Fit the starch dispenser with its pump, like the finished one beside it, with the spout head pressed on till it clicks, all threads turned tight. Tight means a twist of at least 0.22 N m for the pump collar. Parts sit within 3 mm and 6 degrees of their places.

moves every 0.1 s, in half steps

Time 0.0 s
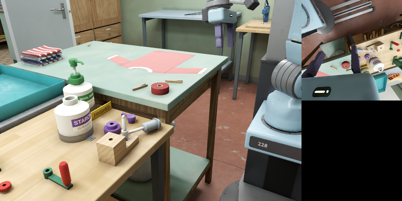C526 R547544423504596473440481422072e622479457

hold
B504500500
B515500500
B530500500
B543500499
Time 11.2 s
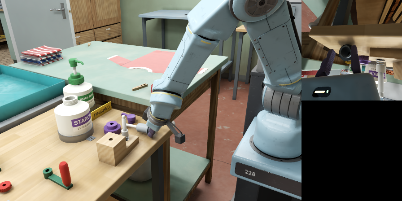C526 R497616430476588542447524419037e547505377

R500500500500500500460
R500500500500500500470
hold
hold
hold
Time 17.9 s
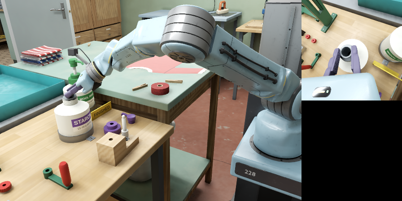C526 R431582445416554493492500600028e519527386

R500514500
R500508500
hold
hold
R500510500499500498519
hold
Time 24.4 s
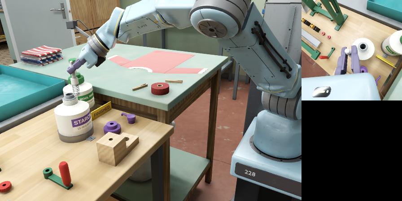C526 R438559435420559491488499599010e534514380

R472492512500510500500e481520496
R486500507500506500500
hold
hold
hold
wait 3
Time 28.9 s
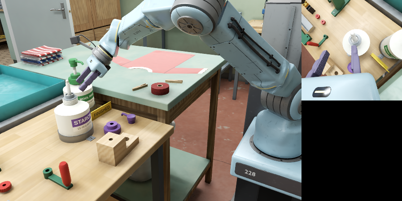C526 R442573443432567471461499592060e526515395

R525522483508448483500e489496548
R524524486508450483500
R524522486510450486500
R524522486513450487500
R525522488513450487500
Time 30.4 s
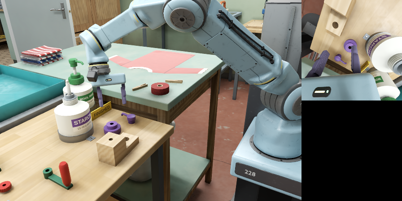C526 R461591434508595468403499475060e522515409

R519522497518452505500
R517522496517452508500
R516520494516450509500
R514520496516452509500
R512522497515452512500
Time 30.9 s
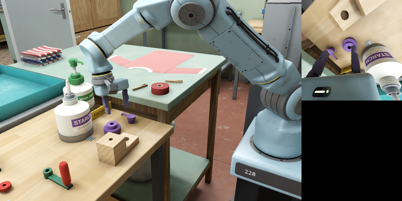C526 R466597433510599488425500434060e525512404

R511522498513450513500
R509522499512452514500
R504520502511458512500
R499516503507466510500
R497512502504476507500
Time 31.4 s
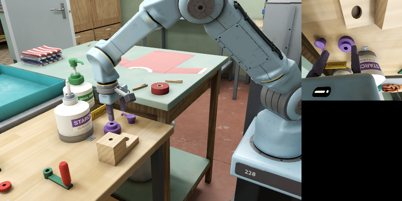C526 R467602433502600499456500410060e529509402

R497508502503486505500
R498502501502494503500
hold
R500500500500500500500
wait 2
R497508502
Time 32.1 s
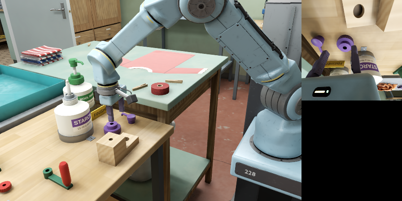C526 R466603433500600500461500408060e529509402

R494516506
R489526509
R488532511
R486536512
R486532512
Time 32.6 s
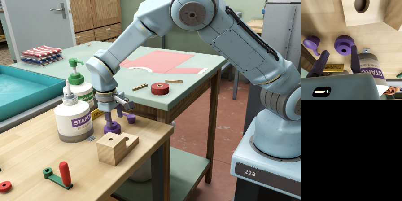C526 R464610436500600500461500408060e524514404

R489524509
R494516506
R498506504
hold
hold
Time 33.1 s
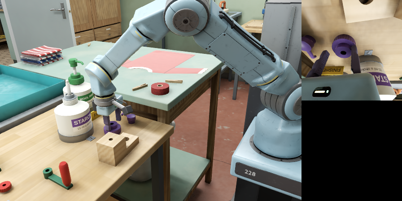C526 R462614438500600500460500408060e522516405

R500500500500500500460
R500500500500500500460
R500500500500500500460
R500500500500500500460
R500500500500500500460
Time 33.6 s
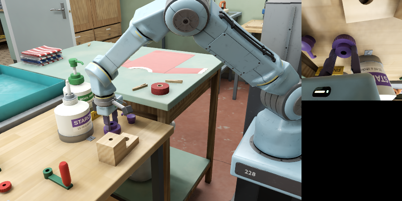C526 R462614437500600500460500408037e522516405

hold
hold
hold
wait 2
R500490500
R500476500
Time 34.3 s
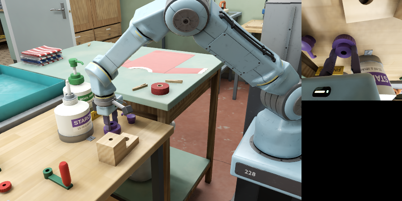C526 R462614437500600500460500408037e522516405

R499454506500494500500
R493434512498486501500e522476507
R491416523500478500500e524472518
R488408529500470500500e523470530
R487404535500466500500
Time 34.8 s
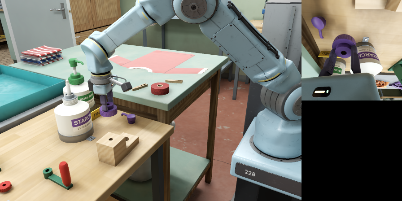C526 R460594442500600500476500403037e527509409

R485404534500464500500
R479404533500464500500
R472408531500464500500
R458412523500460500500
R446424517500458500500
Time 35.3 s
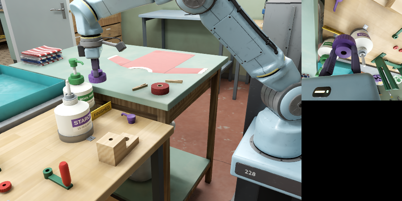C526 R453568450500600500511500401037e529507419

R437450506499462498500
R433472497500468500500
R445492494500478500500
R464498493500488500500
R481502496498494501500
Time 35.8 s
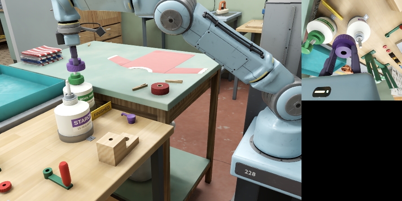C526 R439560450500600501536500407037e516521427

hold
R500502500500500500500
hold
hold
hold
R496500491
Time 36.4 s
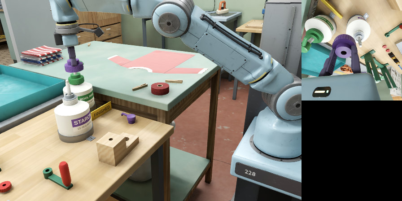C526 R438560450500600500537500407037e516522428

R494502477
R488506457
R485512445
R488528453
R492542467
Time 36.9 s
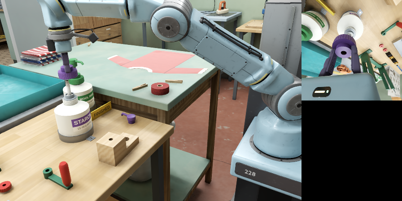C526 R435564440500600500537500407037e514523422

R497546485
R498544494
R500538500
R500534500
R500532500
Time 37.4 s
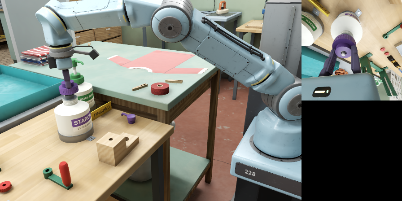C526 R435575438500600500537500407037e515523419

R500530500
R500526500
R500520500
R500516500
R500514500
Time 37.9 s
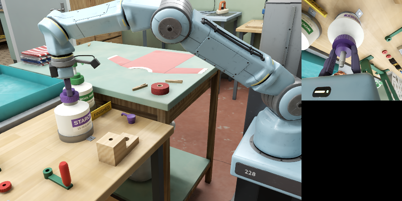C526 R435581438500600500537500407037e514524419

R503510501
hold
hold
R497506499499522498500
R492504498499546498500
R487502499499572498500
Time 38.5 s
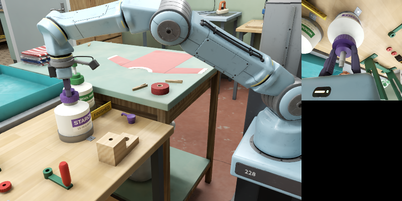C526 R434581437500600500522500402037e513525418

R484502501499590498500
R483502504500598500500
R483502507500602500500
R485502510500602500500e481536496
R487502513500602500500
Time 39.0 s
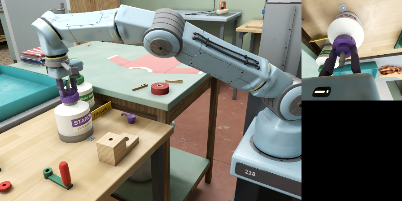C526 R430582438500600500437500422037e509533416

R490502514500602500500
R492502517502600499500
R495502518502602499500
R498502518502600499500
R502502518502600499500
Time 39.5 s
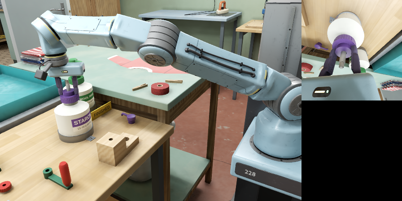C526 R428582442500600499400500506037e506539418

R504502517502600499500
R508502516502600499500
R509502513502598499500
R512502511502600499500e497510478
R514502510500600500500
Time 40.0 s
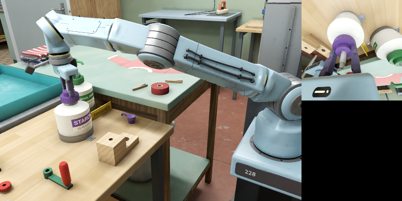C526 R430582446500600500447500585037e505540414

R516502506500600500500
R517502503502600499500
R516502499501600497500
R515502497499598498500
R514502496500598500500
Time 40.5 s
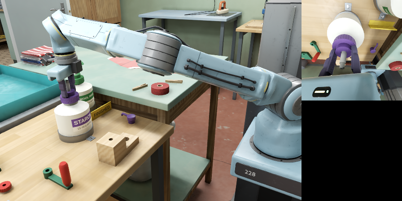C526 R434582446500600500529500596037e505543407

R512502492500596500500e494526470
R509502492500578500500
R506502494500556500500
R502502496500530500500
R500502500500510500500
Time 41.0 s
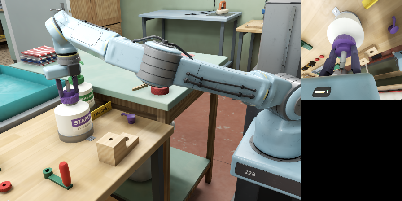C526 R437582444500600500585500553037e504547401

hold
hold
R500502500500498500514
hold
hold
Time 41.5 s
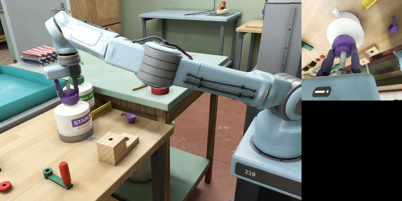C526 R437582444500600500585500553042e504547401

hold
R500500500
R502498503
R506496506500496500500
R503496508500478500500
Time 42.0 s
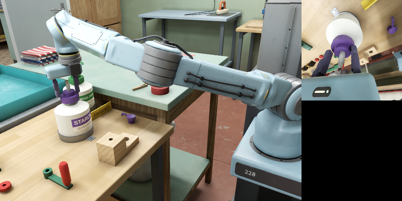C526 R438582445500600500583500556051e505547401

R496498508500454500500
R488500511500424500500
R485500510500402500500
R482500509500396500500
R480500506500394500500
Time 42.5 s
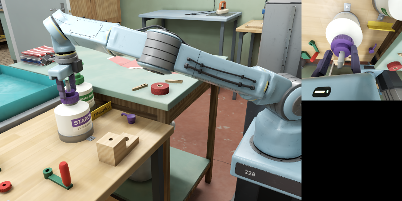C526 R434582448500600500517500599051e505542408

R479500502500392500500
R478498496498390501500e496502537
R480500492498390501500e494504531
R483502490500392500500
R486498486500394500500
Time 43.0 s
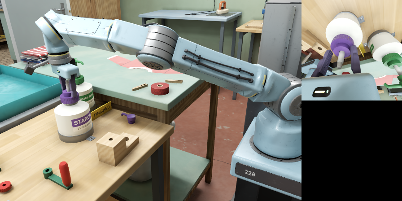C526 R429582446500600500424500565051e505541417

R486500483499392498500
R491502480500392500500
R497502478500392500500
R502498477500392500500
R504498481500392500500
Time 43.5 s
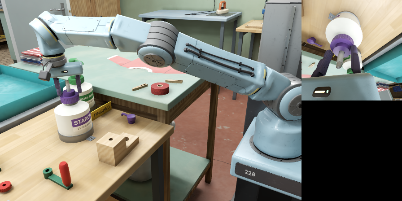C526 R427582440500600500405500469051e505540419

R511500481500392500500
R514500481499392498500
R516500484499392498500e515470487
R518500491500390500500e518466488
R520500494498390501500
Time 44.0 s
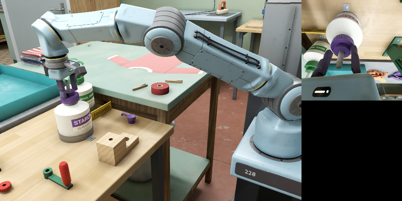C526 R431582436501600500478500403051e510531416

R521500498498396501500
R518498502500414500500
R511498502500440500500
R503502505500468500500
R500502507500490500460
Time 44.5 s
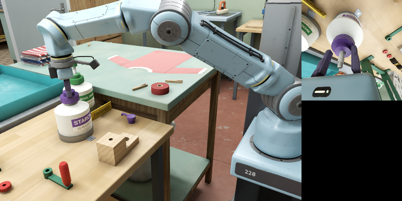C526 R435582437501600500536499407051e514525418

R499502506500500500460
R499502503500502500460
R498502501501500502461
hold
hold
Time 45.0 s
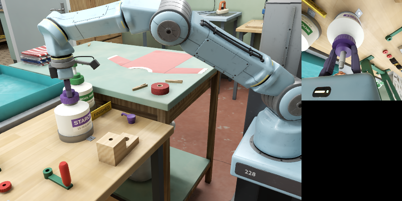C526 R434582437500600499536499407037e514525418

R498502501502504499500
R497502499502522499500
R493502500500544500500
R488502501500570500500
R484502501502590499500
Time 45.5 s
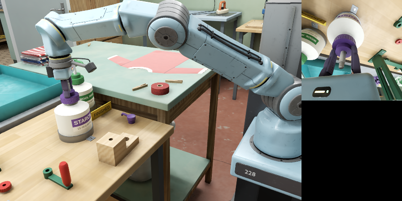C526 R433582437500600499496499400037e512527417

R483502504502600499500
R486502507502600499500
R487502509502600499500
R489502512502600499500
R490502514502602499500
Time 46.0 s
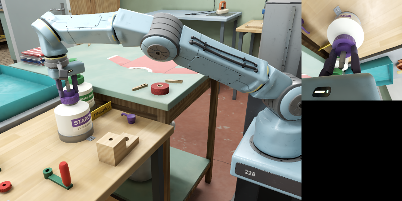C526 R429582439500600499417499444037e508535417

R494502516502600499500
R497502517502600499500
R499502517503600498500
R501502516502600496500e492524498
R504502517501598497500e494518494
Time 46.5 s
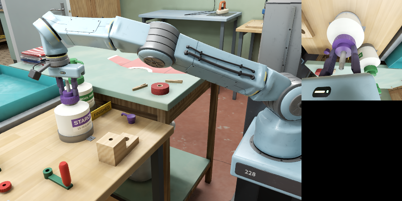C526 R429582443500600500406500534037e505540417

R507502514501598497500e496512491
R509502513502600499500
R512502511500600500500
R513502508500600500500
R513502506501600497500
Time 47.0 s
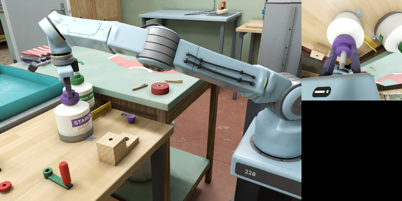C526 R431582446500600500464500593037e505541412

R514502503501600497500
R514502500500600500500
R515502497500598500500e498520465
R513502494500600500500
R512502492502596499500
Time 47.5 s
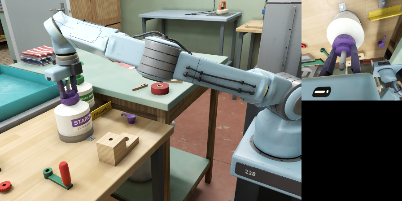C526 R436583445501600499561500579037e504545404

R507502493502578499500
R506502494502558499500
R503502498502532499500
hold
hold
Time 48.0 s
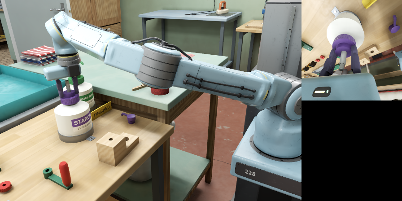C526 R437583444500600499585500552037e504548401

R499502503502500499514
hold
hold
hold
hold
R503498501
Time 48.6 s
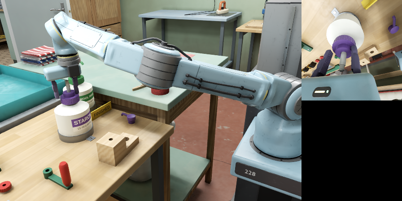C526 R437583445501600500585499552051e504548401

R507496503500496500500
R503496505498476501500
R496498508498452501500
R489500512500426500500
R485500513500404500500
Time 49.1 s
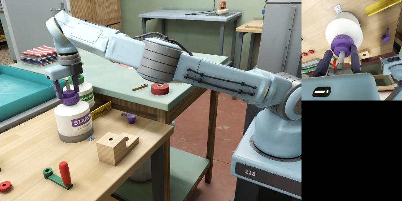C526 R436583446501600500563500578051e505545404

R481500508500392500500
R480498506500390500500
R478500500498392501500e498496537
R479500497498392501500e496502534
R480500492500390500500
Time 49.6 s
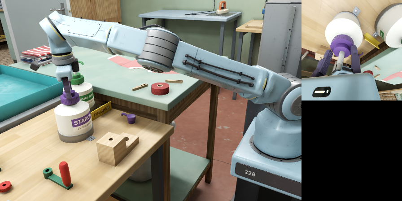C526 R431583447500600500466500594051e505542414

R482498491500392500500
R486500486498394501500
R488500482498392501500
R493500478500392500500
R497502481500392500500
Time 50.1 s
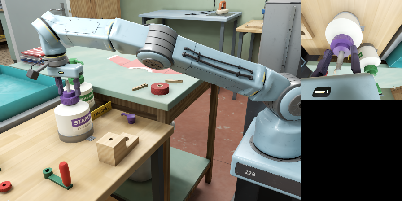C526 R427582443500600500402500519051e505541419

R501500480500394500500
R505498479500392500500
R510500479500390500500
R514500481500390500500
R515500487500394500500e514472486
